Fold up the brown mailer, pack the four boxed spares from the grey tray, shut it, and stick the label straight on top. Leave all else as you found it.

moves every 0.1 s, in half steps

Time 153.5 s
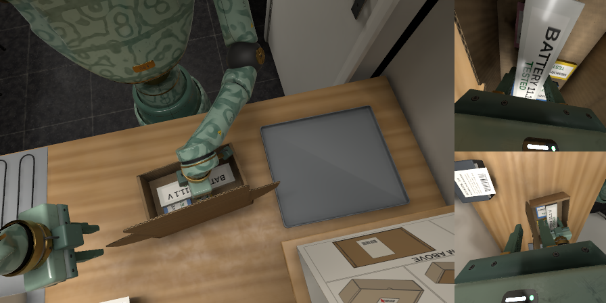C570 R430631254518598508467498594032e368604291 L465690291481598493535500406054e500645363

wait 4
L500500502
hold
hold
hold
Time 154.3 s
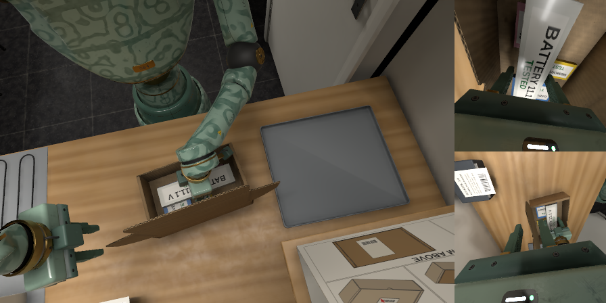C570 R430631254518598508467498594032e368604291 L465690291481598493535500406065e500645362

L500454500
L500412502
L504406502500496500500e515478481
L510424507500490500500
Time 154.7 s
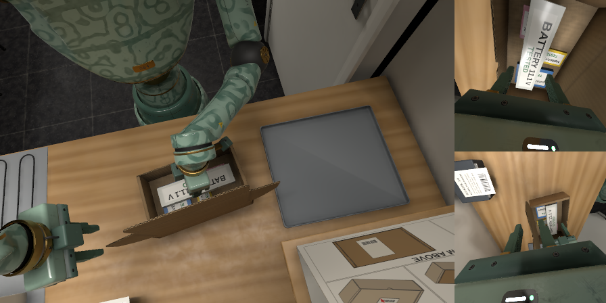C570 R430631254518598508467498594032e368604291 L465676291481598492536500407065e502642360

L521456512500480500500
L533484518500468500497
L536498523500462500500
L536504523500462500500
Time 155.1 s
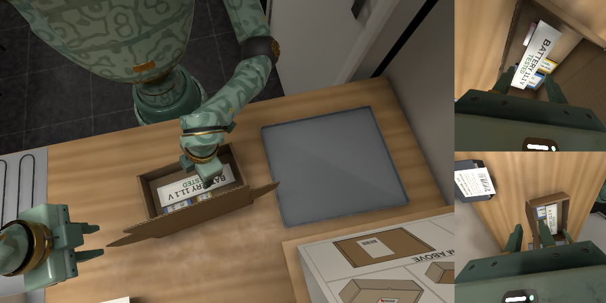C570 R430631254518598508467498594032e368604291 L472671295484598487558499419062e509642363

L536504523500462502500
L537504521500462502500e522512532
L537504521500462500500e518512531
L536504523500462500497
